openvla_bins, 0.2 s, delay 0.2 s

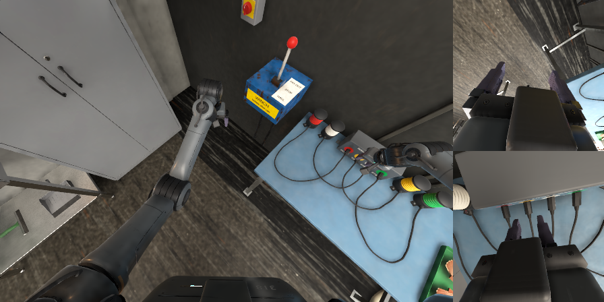R 659 44 740, 24 12 96, 71 66 -26, 36. L -54 -133 730, 0 37 93, 100 1 -1, 94. Base. Camera 812, 0 -37 -93

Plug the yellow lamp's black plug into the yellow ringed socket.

119 132 114 127 129 127 197 128 128 128 128 128 128 255 128 128 128
